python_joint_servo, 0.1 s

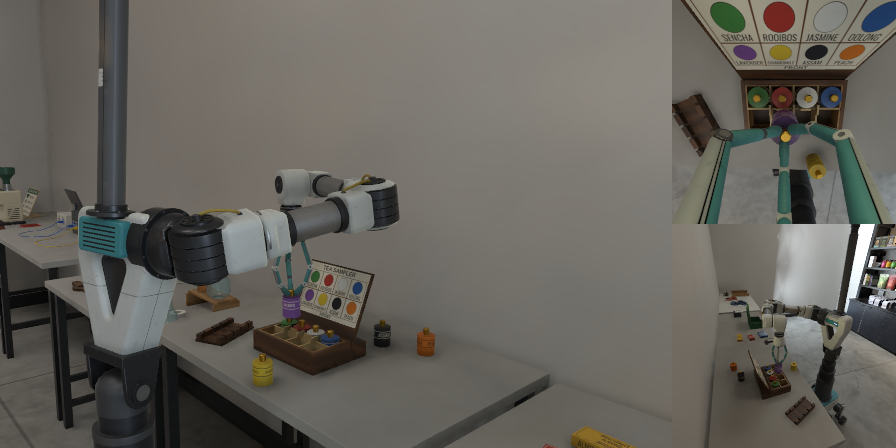R joints 104 28 -93 92 -81 91 15, 521 -24 180, 0 0 -100, -66 -75 0, 11, tips 0 -9 199, 11 6 199, -12 7 199. Torso joints 309. Base. Camera -657 -987 610, 81 56 -16, 57 -82 1
arm.servo_j([1.823, 0.489, -1.629, 1.603, -1.414, 1.595, 0.258])
arm.gripper.move(0.011)
arm.move_thumb(0.000, -0.009, 0.199)
arm.move_index(0.011, 0.006, 0.199)
arm.move_middle(-0.012, 0.007, 0.199)
torso.move(0.309)
base.move(0.000, 0.000, 0.000)

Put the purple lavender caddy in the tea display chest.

arm.servo_j([1.806, 0.377, -1.628, 1.551, -1.420, 1.574, 0.317])
arm.gripper.move(0.000)
arm.move_thumb(0.000, 0.005, 0.193)
arm.move_index(-0.010, -0.005, 0.190)
arm.move_middle(0.010, -0.005, 0.190)
